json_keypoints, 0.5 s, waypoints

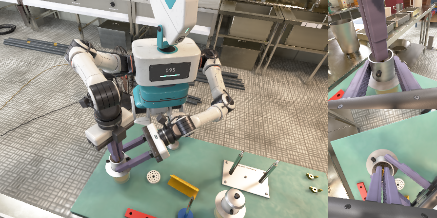R 553 -279 140, 0 0 -100, -60 80 0, 5. L 552 -280 106, 16 -94 -31, -99 -17 0, 51. Base. Camera 924 -235 699, -69 19 -69, 22 97 5
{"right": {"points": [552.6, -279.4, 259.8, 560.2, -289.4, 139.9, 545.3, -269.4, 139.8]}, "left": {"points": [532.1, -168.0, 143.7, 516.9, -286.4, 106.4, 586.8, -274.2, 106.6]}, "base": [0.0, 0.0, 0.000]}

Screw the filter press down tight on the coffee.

{"right": {"points": [552.7, -279.0, 264.1, 565.0, -292.5, 144.1, 540.7, -265.3, 144.1]}, "left": {"points": [532.3, -167.9, 143.7, 524.4, -285.3, 106.5, 580.3, -275.3, 106.7]}, "base": [0.0, -0.1, 0.000]}
